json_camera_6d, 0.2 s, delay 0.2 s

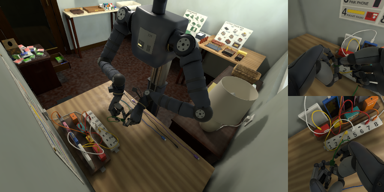R -134 129 799, 50 86 12, -84 44 31, 15, tips 15 26 124, 15 68 126, 6 44 74, -10 40 66, -21 39 59. L -124 154 809, -77 52 38, -5 -64 77, 5, tips 18 -32 106, 18 -60 108, 6 -45 63, -10 -42 56, -22 -42 51. Base. Camera 856, 12 -68 -72
{"right": {"position": [-0.134, 0.129, 0.799], "rotation": [-0.215, 0.253, -0.943, -0.841, 0.444, 0.311], "gripper": 0.015, "thumb": [0.015, 0.026, 0.124], "index": [0.015, 0.068, 0.126], "middle": [0.006, 0.044, 0.074], "ring": [-0.010, 0.040, 0.066], "little": [-0.021, 0.039, 0.059]}, "left": {"position": [-0.124, 0.154, 0.809], "rotation": [-0.641, -0.570, -0.514, -0.046, -0.640, 0.767], "gripper": 0.005, "thumb": [0.018, -0.032, 0.106], "index": [0.018, -0.060, 0.108], "middle": [0.006, -0.045, 0.063], "ring": [-0.010, -0.042, 0.056], "little": [-0.022, -0.042, 0.051]}, "base": [0.000, 0.000, 0.000]}

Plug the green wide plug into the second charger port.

{"right": {"position": [-0.131, 0.135, 0.799], "rotation": [-0.222, 0.249, -0.943, -0.844, 0.435, 0.314], "gripper": 0.008, "thumb": [0.015, 0.030, 0.124], "index": [0.015, 0.062, 0.126], "middle": [0.006, 0.044, 0.074], "ring": [-0.010, 0.040, 0.066], "little": [-0.021, 0.039, 0.059]}, "left": {"position": [-0.124, 0.154, 0.809], "rotation": [-0.641, -0.570, -0.514, -0.046, -0.640, 0.767], "gripper": 0.000, "thumb": [0.018, -0.038, 0.104], "index": [0.019, -0.054, 0.105], "middle": [0.006, -0.045, 0.063], "ring": [-0.011, -0.042, 0.056], "little": [-0.021, -0.041, 0.052]}, "base": [0.000, 0.000, 0.000]}
